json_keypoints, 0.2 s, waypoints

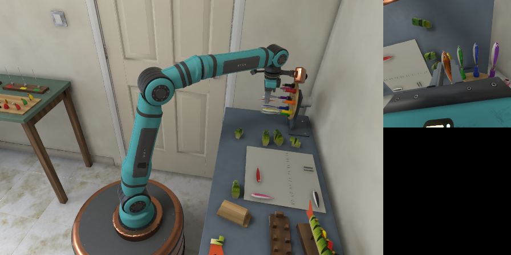R 631 422 200, 0 -1 -100, -3 100 -1, 17. Base. Camera 518 -733 875, -18 77 -61, 97 22 0
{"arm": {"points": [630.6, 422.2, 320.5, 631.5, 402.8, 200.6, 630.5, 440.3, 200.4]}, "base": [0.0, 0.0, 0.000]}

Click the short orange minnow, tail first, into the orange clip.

{"arm": {"points": [637.0, 427.2, 322.0, 637.5, 416.9, 202.1, 637.0, 436.9, 202.0]}}
